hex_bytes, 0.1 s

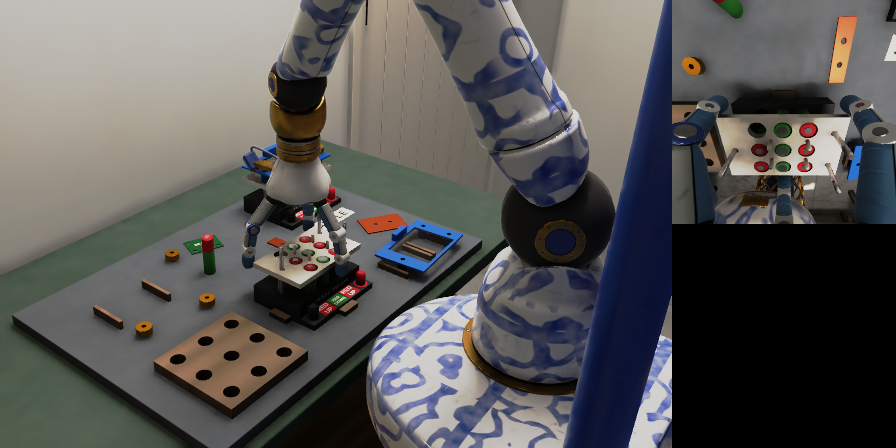R -44 547 911, 0 100 -1, 93 0 38, 136, tips 0 -76 147, 66 38 147, -66 38 146. Base. Camera 630, 1 48 88, 100 -2 0

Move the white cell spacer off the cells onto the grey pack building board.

8008008008008008001C48008268007E77F37FF8217ED801800800800
